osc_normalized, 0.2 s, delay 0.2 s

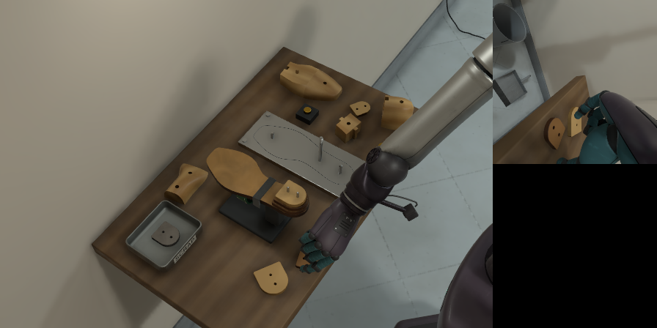R 415 132 42, 54 18 -82, -30 96 1, 43, tips 15 7 124, 15 87 126, 6 44 74, -10 40 66, -22 39 59. Camera 115 662 1158, 38 -45 -80, -81 -59 -5

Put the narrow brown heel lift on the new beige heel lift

[0.002, 0.005, -0.010, 0.000, 0.000, 0.000, 0.11, 0.000, 0.010, 0.000, 0.000, 0.000, 0.000, 0.000, 0.000, 0.000, 0.000, 0.000, 0.000, 0.000, 0.000, 0.000]
